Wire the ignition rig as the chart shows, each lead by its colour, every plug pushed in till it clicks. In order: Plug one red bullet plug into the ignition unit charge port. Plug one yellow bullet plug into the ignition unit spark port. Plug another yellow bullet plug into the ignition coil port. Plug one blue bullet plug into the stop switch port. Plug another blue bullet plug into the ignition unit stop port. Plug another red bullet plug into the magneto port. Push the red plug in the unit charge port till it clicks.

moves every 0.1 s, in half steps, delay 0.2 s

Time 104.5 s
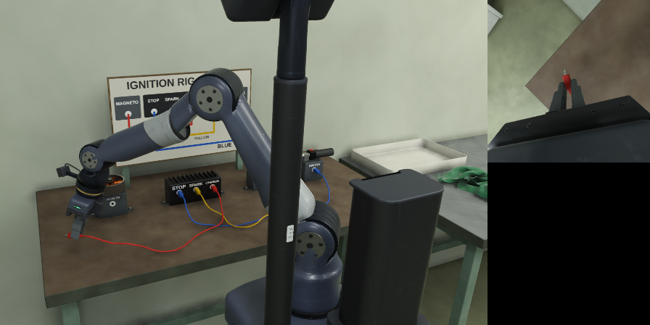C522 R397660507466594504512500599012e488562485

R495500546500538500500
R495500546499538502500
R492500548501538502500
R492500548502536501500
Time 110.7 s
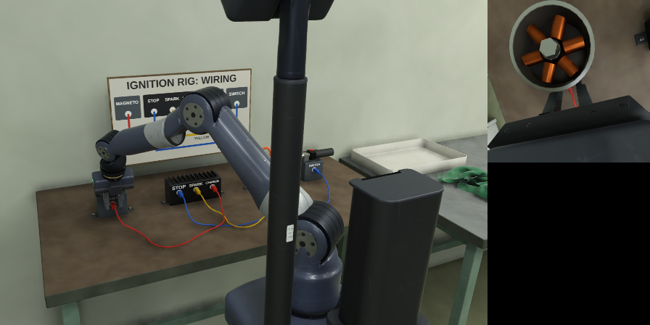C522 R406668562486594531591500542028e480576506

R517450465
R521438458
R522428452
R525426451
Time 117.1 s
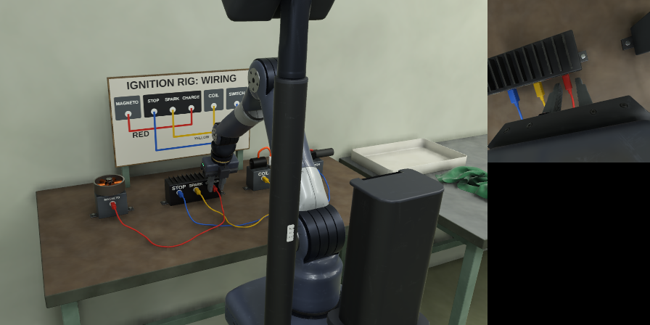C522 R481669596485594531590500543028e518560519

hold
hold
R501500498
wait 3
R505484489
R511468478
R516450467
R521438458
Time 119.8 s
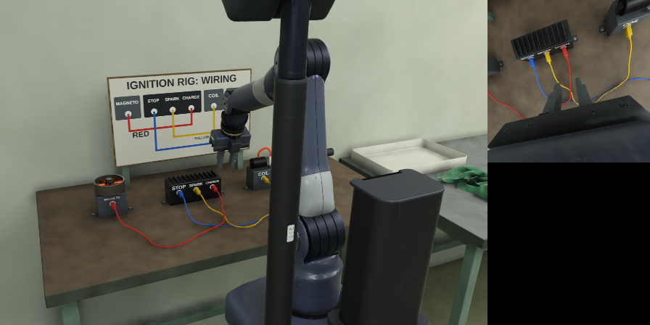C522 R489640577485594531591500542028e532546491

done
